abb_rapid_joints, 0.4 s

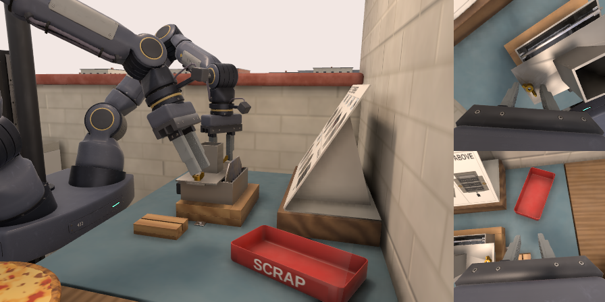R joints -5 20 21 109 127 -45 55, 494 -119 1004, 47 0 -88, 0 -100 0, 36. L joints 22 29 42 102 138 -68 2, 444 186 952, 0 0 -100, -58 -81 0, 44. Torso joints 482. Camera 720 -690 1154, -28 94 -20, 96 29 1
T_ROB_R: MoveAbsJ [-4.9,19.5,21.1,109.0,127.2,-45.2,55.0], vmax, fine, tool0;
T_ROB_R: g_MoveTo 35.6;
T_ROB_L: MoveAbsJ [22.5,28.9,42.2,102.3,138.5,-68.5,1.6], vmax, fine, tool0;
T_ROB_L: g_MoveTo 43.9;
Set_torso [482.4];

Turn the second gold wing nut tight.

T_ROB_L: MoveAbsJ [22.4,29.0,42.2,102.2,138.4,-68.5,1.6], vmax, fine, tool0;
T_ROB_L: g_MoveTo 3.9;
